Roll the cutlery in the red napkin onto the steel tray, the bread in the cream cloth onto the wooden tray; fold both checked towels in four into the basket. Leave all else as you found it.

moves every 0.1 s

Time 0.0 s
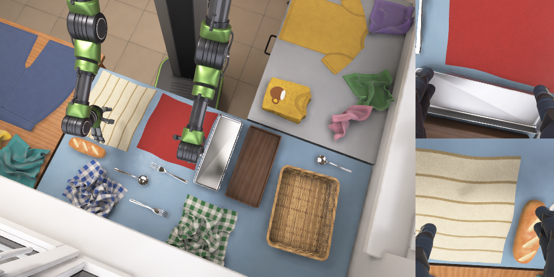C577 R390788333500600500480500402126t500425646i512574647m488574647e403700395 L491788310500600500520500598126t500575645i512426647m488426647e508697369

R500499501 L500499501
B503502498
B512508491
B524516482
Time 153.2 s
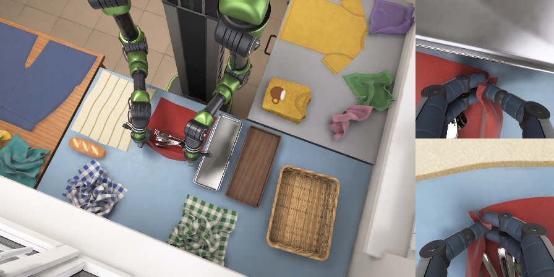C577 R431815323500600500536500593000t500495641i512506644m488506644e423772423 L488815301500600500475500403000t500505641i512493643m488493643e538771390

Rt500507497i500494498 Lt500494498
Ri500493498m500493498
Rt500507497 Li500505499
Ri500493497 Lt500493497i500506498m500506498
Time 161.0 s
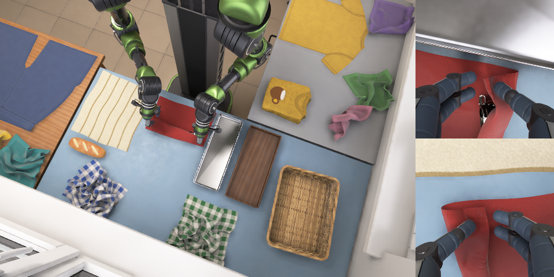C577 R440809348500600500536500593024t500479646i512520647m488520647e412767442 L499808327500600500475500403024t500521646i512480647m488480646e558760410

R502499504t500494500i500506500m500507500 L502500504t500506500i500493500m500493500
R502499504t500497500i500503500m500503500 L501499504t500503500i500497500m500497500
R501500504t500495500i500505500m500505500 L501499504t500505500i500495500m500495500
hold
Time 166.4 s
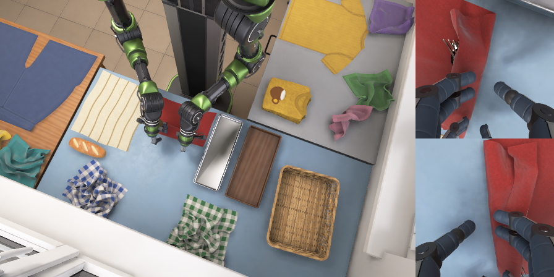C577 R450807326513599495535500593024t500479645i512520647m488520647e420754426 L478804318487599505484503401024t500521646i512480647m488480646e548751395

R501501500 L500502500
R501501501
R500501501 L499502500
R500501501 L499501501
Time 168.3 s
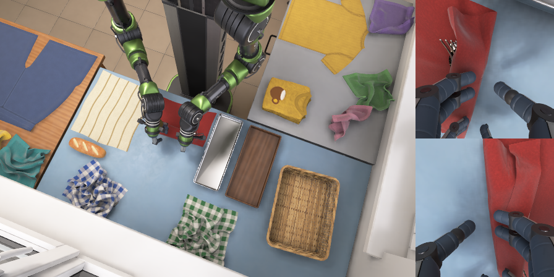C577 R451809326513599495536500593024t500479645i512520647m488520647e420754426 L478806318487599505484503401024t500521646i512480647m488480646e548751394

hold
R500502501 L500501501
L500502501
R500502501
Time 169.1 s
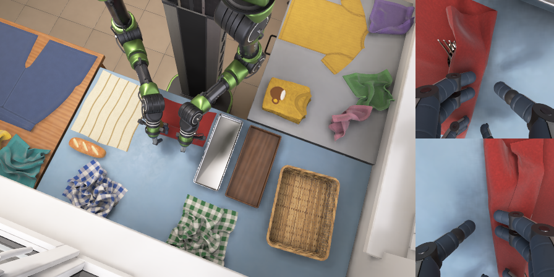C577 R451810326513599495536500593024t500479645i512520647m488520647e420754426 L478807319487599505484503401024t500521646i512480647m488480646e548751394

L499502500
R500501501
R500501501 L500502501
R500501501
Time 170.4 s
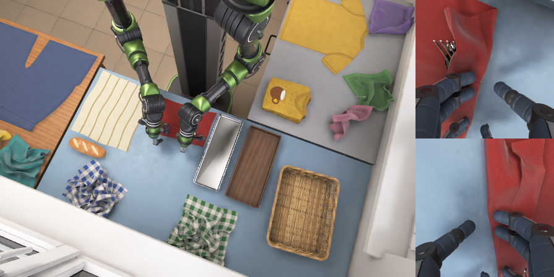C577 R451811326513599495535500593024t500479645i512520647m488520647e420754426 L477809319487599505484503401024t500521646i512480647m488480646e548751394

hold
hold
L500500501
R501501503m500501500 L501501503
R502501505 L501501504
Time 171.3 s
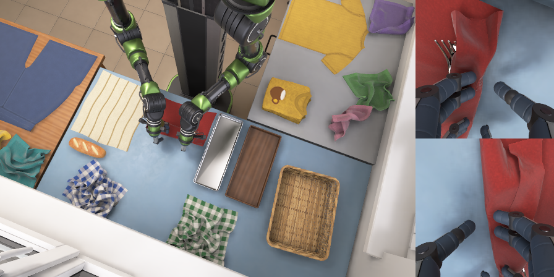C577 R452811327513599495536500593024t500479645i512520646m488520646e419754427 L478809320487599505484503401023t500521646i512480647m488480646e550750395

R502500506m500501500 L502502506i500499499
R502500506 L502501506
R502500506 L502501506m500498501
R502501506 L502501506
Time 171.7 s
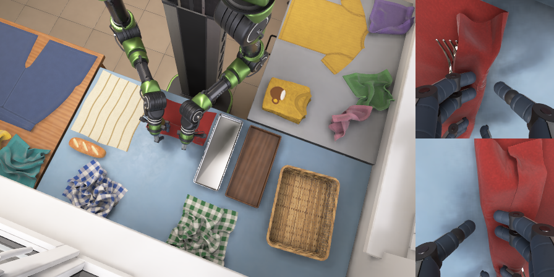C577 R452811329513599495535500594024t500479645i512520647m488520646e418754428 L478810322487599505484503401023t500521646i512480646m488482646e551750396

R502501506 L503501506i500500501
R502502506 L503500506m500496502
R502502506 L503500506
R502502506 L502501506
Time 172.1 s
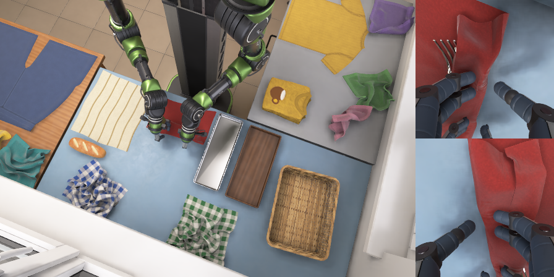C577 R453812331513599495536500593024t500479645i512520646m488520646e418754429 L479810323487599505484503401023t500521646i512480647m488481646e552749396

R502502506m500500501 L502501506m500496501
R502502507 L502501506
R502501507 L502501507m500495501
R502501507 L502501507
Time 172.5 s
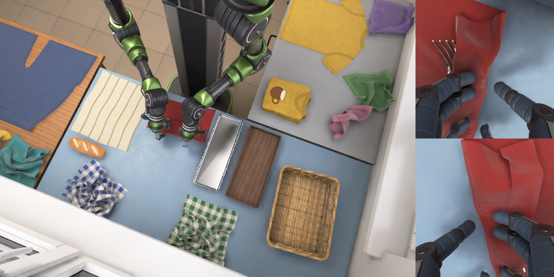C577 R453812332513599495535500594023t500479645i512519646m488518646e417753430 L480810325487599505484503401023t500521646i512480647m488482646e554749397

R502501506m500503502 L502501506
R502501506i500501501m500504502 L502501506m500494502
R502501506 L502501506
R502501506m500505501 L502501506
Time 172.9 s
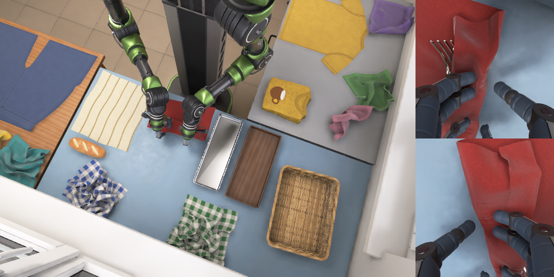C577 R454812334513599495536500593023t500479645i512520647m488518646e416753431 L480810327487599505484503401023t500521646i512480647m488481646e555748397

R502501506m500505501 L503501506
R502501507m500506501 L503501506m500494502
R502501507 L502501506i500500499
R502501507 L502501506
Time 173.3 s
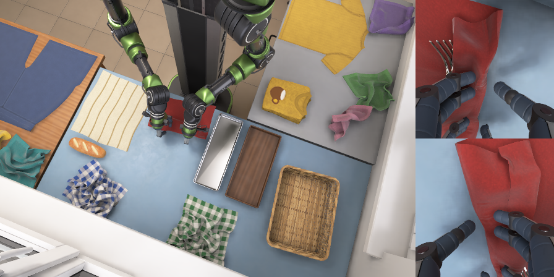C577 R455812336513599495536500593024t500479645i512520647m488520646e415753432 L481810328487599505484503401024t500521646i512480647m488481647e557747398

R502501506 L502501506m500494501
R502501505i500500499 L502501506
Lm500494501
Li500501501
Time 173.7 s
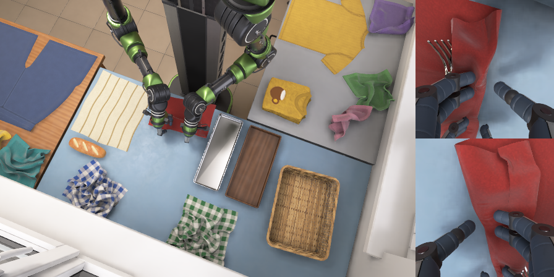C577 R455812337513599495536500593024t500479645i512520646m488520646e414753433 L482810330487599505484503401024t500521646i512479646m488479647e558747398

Rm500504502
hold
Lm500496501
hold
L500500501
R500499501 L500499500
R500496501 L500495500
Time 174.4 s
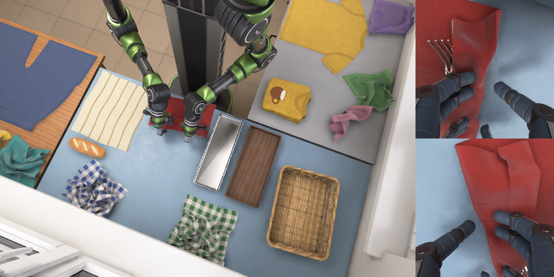C577 R455812338513599495536500593025t500479645i512520646m488521647e414753433 L482809330487599505484503401025t500521646i512480647m488478647e559747398

R500492501m500504501 L500490500i500501499m500497501
R500488501t500499500m500503500 L501486501t500501500i500499499m500497501
R498485503m500499499 L503483502i500499500m500501500
R495484507500500501500t500497500i500503501m500500499 L508484504499502499500t500503500i500496500m500500499
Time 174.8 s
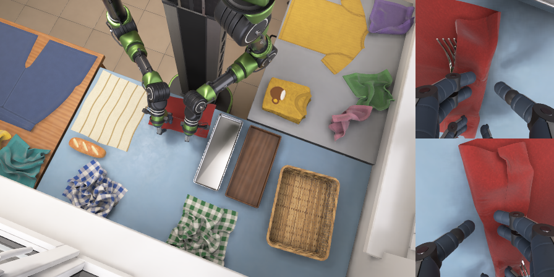C577 R455808338513599495536500593027t500478645i512520646m488524647e414753433 L482805330487599505484503401027t500522646i512480646m488476648e559746399

R491485512501500502500 L514485505498503498500t500503500m500501499
R488487518502500504500t500495500i500506500m500503499 L521488508498505496500t500506500i500494500m500497499
R485489522502500505500 L526491509498506495500
R483490524502500506500t500494500i500507500m500506500 L529492510497507495500t500506500i500493500m500494500
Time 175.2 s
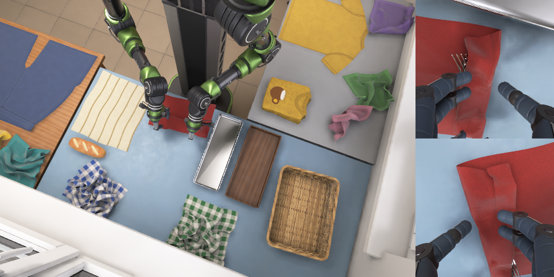C577 R451804343509600497536500593035t500473646i512525646m488525646e412752436 L489802332492600504479502402036t500527646i512474647m488474646e562744403

R482491526502500506500t500495500 L531494511497508495500
R482492525502500506500t500494500i500506500m500506500 L530494511497508495500t500505500i500494500m500494500
R484492523502500505500 L528495511498507495500t500504500m500496500
R486494519502500504500t500497500i500504500m500504500 L523495509498506495500t500504500i500497500m500496500
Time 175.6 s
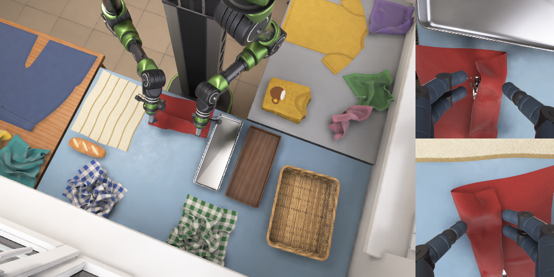C577 R446802350503600498536500593046t500468646i512531647m488531647e408749442 L497800335496600501472500404046t500532646i512469647m488469647e567738410

R490495514502500503500t500498500i500502500m500502500 L517497506m500498500
R493497509 L511498504499503498500
hold
R498499502500501501500
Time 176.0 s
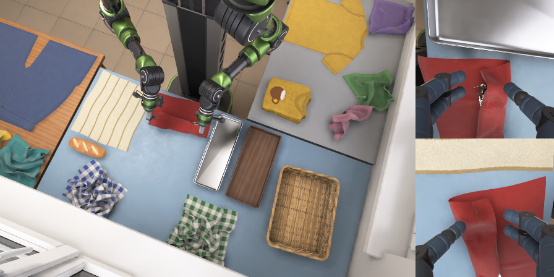C577 R444800354501600500535500593049t500466645i512533647m488533647e406748445 L502799337499600500468500405050t500534646i512467647m488467647e568736414

R499500501
hold
hold
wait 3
L500500499
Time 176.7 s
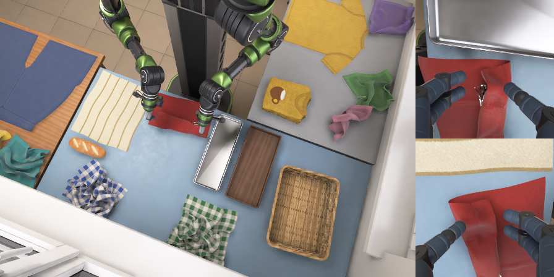C577 R443800354500600500536500593050t500466645i512533647m488533647e406748445 L502799337499600500468500405050t500534646i512467647m488467647e568736415

hold
hold
hold
R499503496498499501500
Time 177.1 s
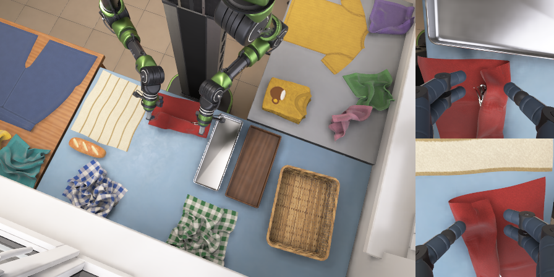C577 R443800354500600500536500593050t500466645i512533647m488533647e406748445 L502799337499600500468500405050t500534646i512467647m488467647e568736415

R498506491495499502500
R496511485492499503500
R495514480489499504500
R494516480489500504500
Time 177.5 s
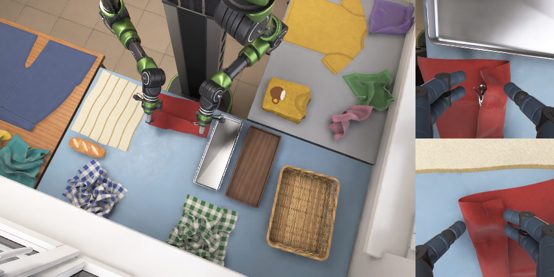C577 R442804349497600491535509593050t500466645i512533647m488533647e406748444 L502799337499600500468500405050t500534646i512467647m488467647e568736415

R495515483490500504500
R497514489
R498512494
R499511497
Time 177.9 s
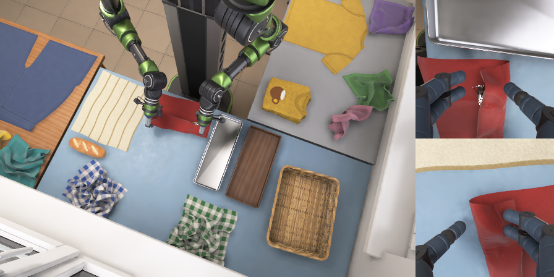C577 R441808345494599485535516592050t500466645i512533647m488533647e406748444 L502799337499600500468500405050t500534646i512467647m488467647e568736415

R500511499499500500500
R500509500
R500507500
hold
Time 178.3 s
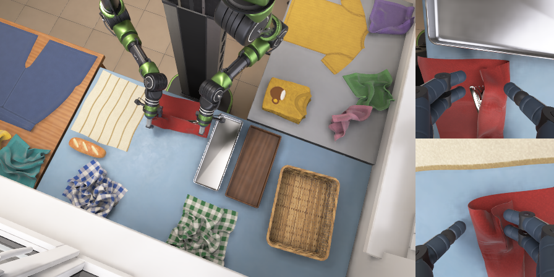C577 R441811345494599484535517592050t500466645i512533647m488533647e406748443 L502799337499600500468500405050t500534646i512467647m488467647e568736415

R500502500
R500501500
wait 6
R500501500
hold
hold
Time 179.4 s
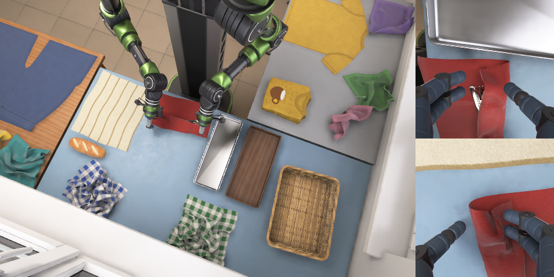C577 R441811345494599484535517592050t500466645i512533647m488533647e406749443 L502799337499600500468500405050t500534646i512467647m488467647e568736415

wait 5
R500500501
R501501502
R501501504
R501501504
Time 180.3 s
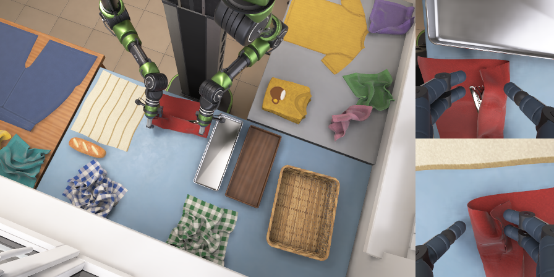C577 R441812346494599484535517592050t500466645i512533647m488533647e406748443 L502799337499600500468500405050t500534646i512467647m488467647e568736415

R501501505
R502500505
R502500505
R502500505
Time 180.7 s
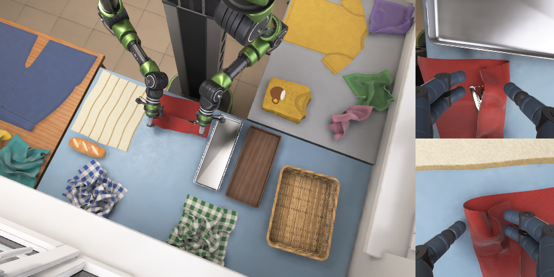C577 R442812347494599484535517592050t500466645i512533647m488533647e405748444 L502799337499600500468500405050t500534646i512467647m488467647e568736415

R501501505
R501501505
R501501505
R502501505
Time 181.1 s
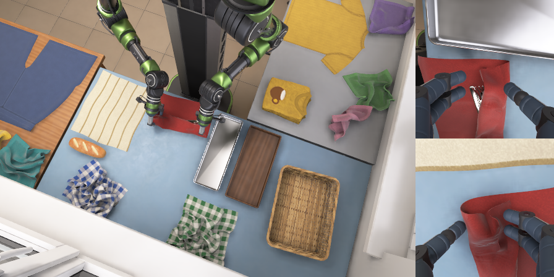C577 R442812348494599484535517592050t500466645i512533647m488533647e403748444 L502799337499600500468500405050t500534646i512467647m488467647e568736415

R502501505
R502501505
R502501504m500501500
R502500504
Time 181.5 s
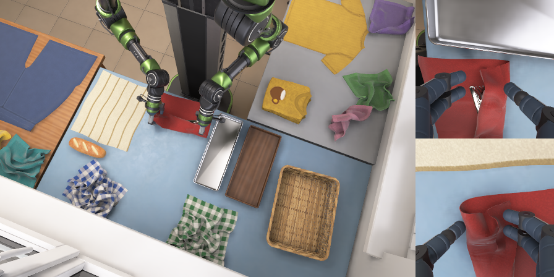C577 R443812350494599484535517592049t500466645i512532646m488532646e402747444 L502799337499600500468500405050t500534646i512467647m488467647e568736415

R501500504
Ri500502500m500502500
hold
hold
Ri500501501m500502501
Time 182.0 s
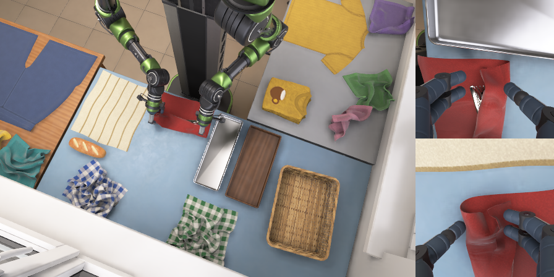C577 R443812351494599484535517592050t500466645i512533646m488533647e401747444 L502799337499600500468500405050t500534646i512467647m488467647e568736415

Ri500501501
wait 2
Rm500502500
R500499501497500502500
R501498503490500504500
R502497504484500506500
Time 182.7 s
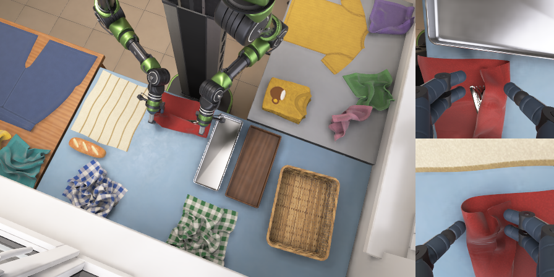C577 R443812351492598481535520592050t500466645i512533647m488533647e400747444 L502799337499600500468500405050t500534646i512467647m488467647e568736415

R502496505481500507500
R502497505482500507500t500503500i500497500m500498500
R502498504487500505500t500510498i500492498m500493499
R502500503491500503500t500513497i500490498m500490498
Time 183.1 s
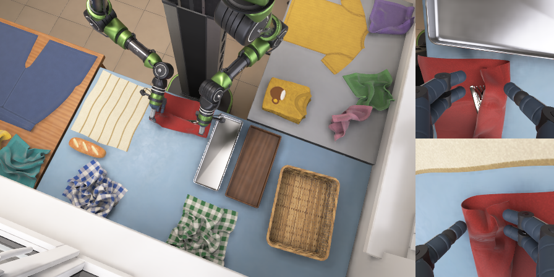C577 R443811352486593465533537587048t500467645i512532647m488532647e391746439 L502799337499600500468500405050t500534646i512467647m488467647e568736415

R501500503t500501500i500498500m500499500
R501501503497500501500t500503500i500497500m500497500 L500500500
R501501504497500501500t500507499i500493499m500493499
R502501504497500501500t500515496i500488497m500488497
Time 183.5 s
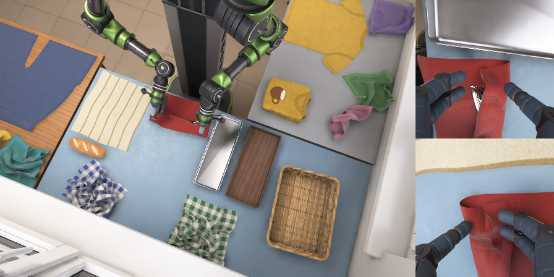C577 R444811353484590459532544584032t500476644i512524646m488525646e389745437 L502799337499600500468500405050t500534646i512467647m488467647e568736415

R502501504497500501500t500514496i500488497m500488497
R501501503498500501500t500510497i500490498m500491498
R502501503498500501500t500505500i500495500m500495500
R501501503498500501500t500490505i500506504m500505504
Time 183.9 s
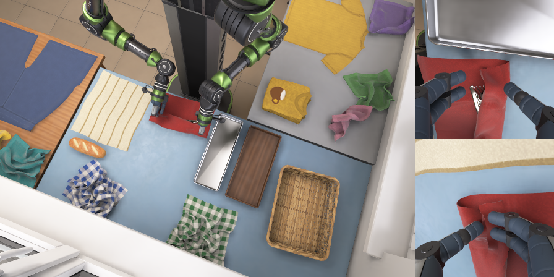C577 R444811354483589457532546583006t500490640i512512643m488513643e388745435 L502799337499600500468500405050t500534646i512467647m488467647e568736415

R502501503497500501500
hold
hold
R500500501i500502500m500501500
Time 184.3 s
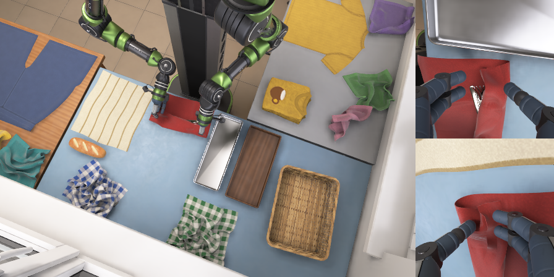C577 R445812355483587455531549582023t500479645i512519647m488519647e387745433 L502799337499600500468500405050t500534646i512467647m488467647e568736415

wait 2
R500500500
hold
R500500500501500500500t500501500i500498500m500498500
R500501501506500498500t500508497i500494498m500494498
R500501501510500496500t500514495i500489496m500489496
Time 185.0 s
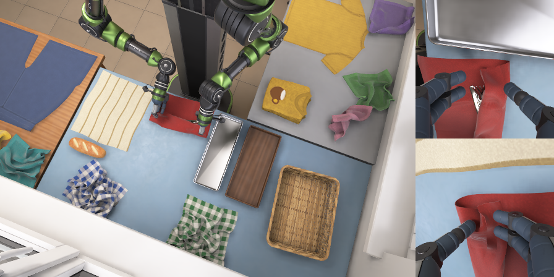C577 R445812355483588455531548582023t500479646i512520647m488519647e388745433 L502799337499600500468500405050t500534646i512467647m488467647e568736415

R500501500513500495500t500515494i500488496m500488496
R500501499513500495500t500509497
R499501498513500495500t500491504i500506503m500507503
R499501498513500495500
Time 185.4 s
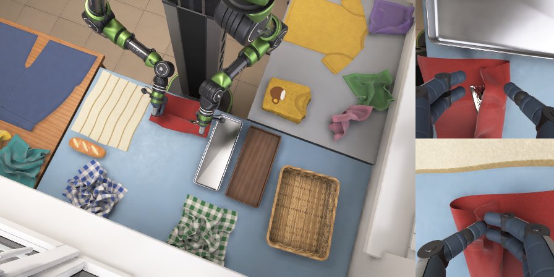C577 R445812355487594467534535587000t500494640i512508643m488508643e391745439 L502799337499600500468500405050t500534646i512467647m488467647e568736415

R499501498512500495500
hold
hold
hold
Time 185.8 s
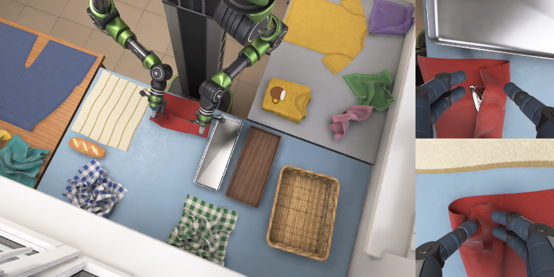C577 R444813355492597479535523591018t500482645i512517647m488517647e395746442 L502799337499600500468500405050t500534646i512467647m488467647e568736415

hold
hold
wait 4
R499501500504500499500
R499501499507500497500
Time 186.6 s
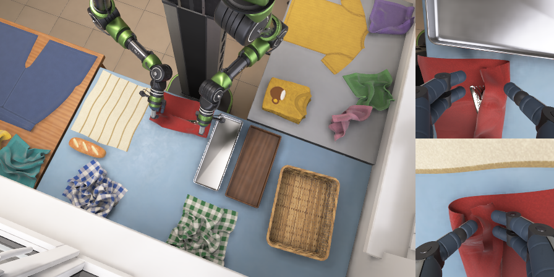C577 R444813355492598479535522591018t500482645i512517647m488517647e396746442 L502799337499600500468500405050t500534646i512467647m488467647e568736415

R499501498510500496500
R500502498511500496500
R500502498511500496500
R500502498511500496500m500499500
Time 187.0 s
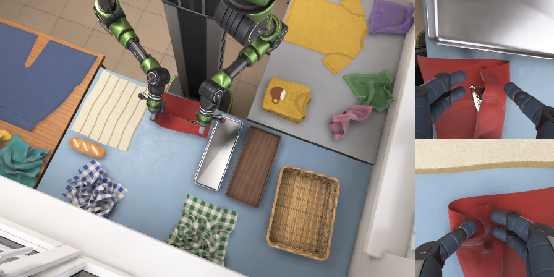C577 R444813355497600492536509593018t500482645i512517647m488517646e401747444 L502799337499600500468500405050t500534646i512467647m488467647e568736415

R500501499508500497500t500505499i500496499m500496499
R500501501t500510497i500492498m500493498
R500500502t500513495i500490497m500491497
R500500503t500511496i500491497m500492497
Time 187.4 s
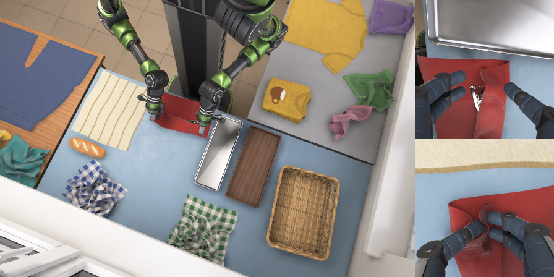C577 R445814355499600497536503593000t500492642i512509645m488510644e404748444 L502799337499600500468500405050t500534646i512467647m488467647e568736415

R501499503t500507497i500493498m500493498
R501500503
R501500503t500503499i500496499
R501500503t500504499m500496499
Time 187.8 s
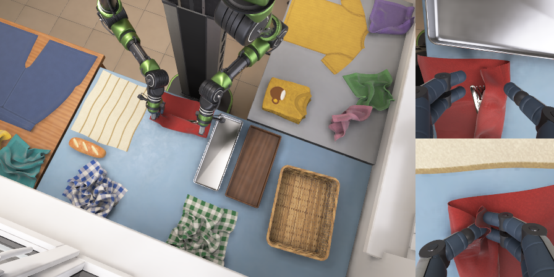C577 R445814356499600497536503593000t500494642i512507644m488507644e403748444 L502799337499600500468500405050t500534646i512467647m488467647e568736415

R501499503499500500500i500496499
R501499503m500496499
Rt500505498i500495498
Rm500495498
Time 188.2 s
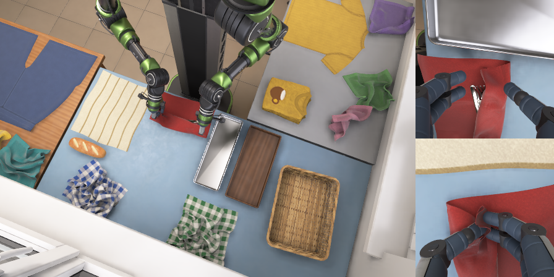C577 R445813356499600497536504593000t500494642i512506645m488507644e402747444 L502799337499600500468500405050t500534646i512467647m488467647e568736415

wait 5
R500499500
R500498500
R499496501
R499494501
R499492501
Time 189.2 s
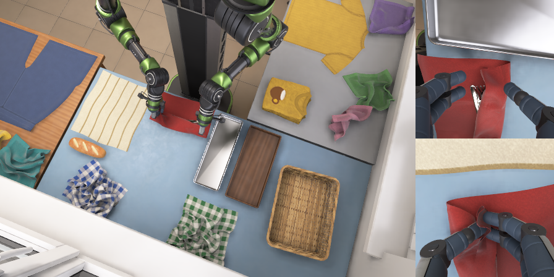C577 R445813357499600497536504593000t500494642i512506644m488507644e402747444 L502799337499600500468500405050t500534646i512467647m488467647e568736415

R499491501
R499490502
R498489502
R498490503
